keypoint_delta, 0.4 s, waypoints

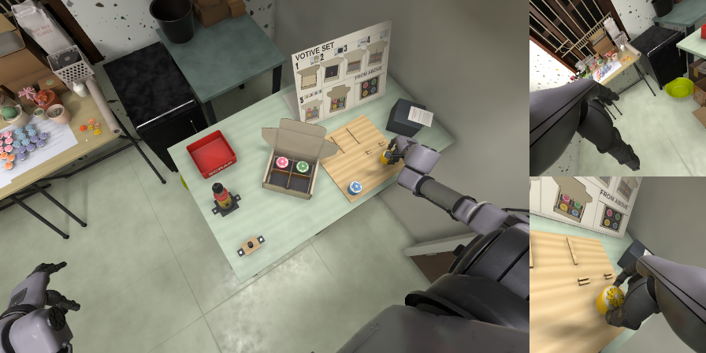R 477 863 421, 0 100 1, 31 0 95, 25, tips 14 19 124, 23 74 125, 5 44 69, -11 40 61, -27 38 56. L -506 700 -28, 0 100 0, 60 0 -80, 96, tips 15 12 123, 26 -105 124, 5 -106 125, -16 -106 122, -40 -102 103. Base. Camera 930, 0 93 36, 100 0 0

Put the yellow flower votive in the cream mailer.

R501449500504500514495500486t503517497i499484496m500500496r500501497l500501498 L501501501
